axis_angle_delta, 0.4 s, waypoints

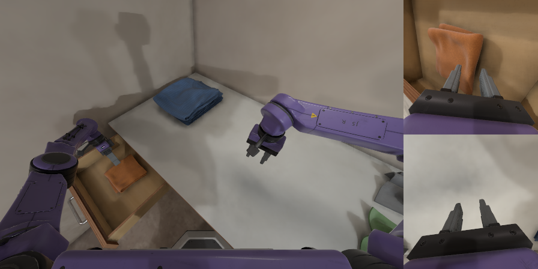R 398 -195 961, 0 1 -100, 56 83 0, 40. L 506 450 724, -35 -38 -86, 57 64 -51, 43. Base. Head 0 52. Camera 127 -1 1427, 62 0 -78, 0 -100 0

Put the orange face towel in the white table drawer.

right position: -0.1 0.1 0.0; rotation: -0.77 0.62 0.13 0.4
left position: -2.2 -0.1 4.0; rotation: 0.73 -0.68 0.00 10.4; gripper: 7.6
base: 0.0 0.0 0.0
head: 0.1 0.0
